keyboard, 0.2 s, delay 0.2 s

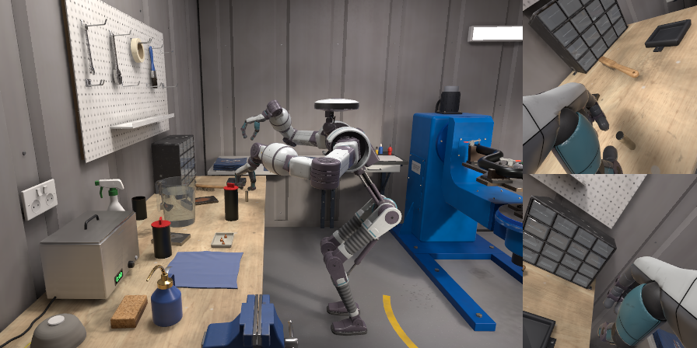R -86 299 2339, -26 96 7, -94 -27 22, 26, tips 22 35 154, 30 81 155, 6 81 154. L -91 523 1828, 0 100 0, 85 -1 -52, 16, tips 24 -33 133, 26 -84 135, 9 -54 93. Base. Camera 1472, 0 23 97, 100 1 0

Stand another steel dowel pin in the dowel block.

R> x1 L> d1 f13 w5
